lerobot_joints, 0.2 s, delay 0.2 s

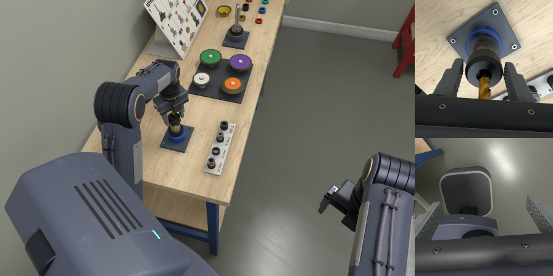R joints -6 9 16 85 -21 94 22, 401 -194 327, 0 0 -100, 0 -100 0, 110. L joints -1 25 -38 88 -2 61 49, 436 449 125, 0 0 -100, 99 -16 0, 52. Torso joints 521. Base. Camera 15 -172 1030, 40 42 -81, 71 -71 -3
{"right_j1.pos": -5.8, "right_j2.pos": 8.6, "right_j3.pos": 16.4, "right_j4.pos": 85.0, "right_j5.pos": -21.0, "right_j6.pos": 94.3, "right_j7.pos": 22.0, "right_grip.pos": 100, "left_j1.pos": -1.0, "left_j2.pos": 25.1, "left_j3.pos": -37.9, "left_j4.pos": 87.6, "left_j5.pos": -1.8, "left_j6.pos": 61.1, "left_j7.pos": 48.5, "left_grip.pos": 48, "t1.pos": 520.6, "forward.pos": 0.0, "left.pos": 0.0, "turn_left.pos": 0.0}

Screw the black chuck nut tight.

{"right_j1.pos": -5.8, "right_j2.pos": 8.6, "right_j3.pos": 16.3, "right_j4.pos": 85.1, "right_j5.pos": -21.0, "right_j6.pos": 94.1, "right_j7.pos": 22.0, "right_grip.pos": 100, "left_j1.pos": -9.7, "left_j2.pos": 29.1, "left_j3.pos": -52.2, "left_j4.pos": 87.6, "left_j5.pos": 7.7, "left_j6.pos": 61.4, "left_j7.pos": 98.6, "left_grip.pos": 48, "t1.pos": 521.4, "forward.pos": 0.0, "left.pos": 0.0, "turn_left.pos": 0.0}
